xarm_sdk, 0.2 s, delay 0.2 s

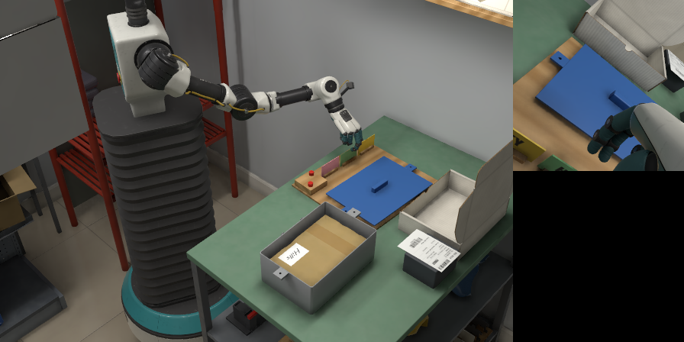R 631 -249 939, 0 0 -100, 40 -92 0, 29, tips 15 25 125, 23 69 126, 6 69 126, -10 40 66, -21 39 60. Base. Camera -182 -1934 2321, 21 75 -63, 95 -30 -5
arm.set_servo_cartesian([631.2, -249.2, 938.9, 179.9, 0.3, 23.4])
arm.set_gripper_position(259)
arm.move_thumb(15.3, 24.6, 124.6)
arm.move_index(23.4, 69.0, 125.8)
arm.move_middle(5.9, 68.6, 125.6)
arm.move_ring(-10.1, 39.8, 65.7)
arm.move_little(-21.4, 39.4, 59.7)
base.move(0.0, 0.0, 0.0)

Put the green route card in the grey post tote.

arm.set_servo_cartesian([629.2, -249.3, 912.1, 180.2, 0.0, 22.9])
arm.set_gripper_position(52)
arm.move_thumb(16.3, 43.2, 120.5)
arm.move_index(22.4, 56.3, 123.8)
arm.move_middle(5.9, 57.5, 122.6)
arm.move_ring(-10.1, 40.8, 63.7)
arm.move_little(-21.4, 39.4, 57.7)
base.move(0.1, 0.0, 0.0)
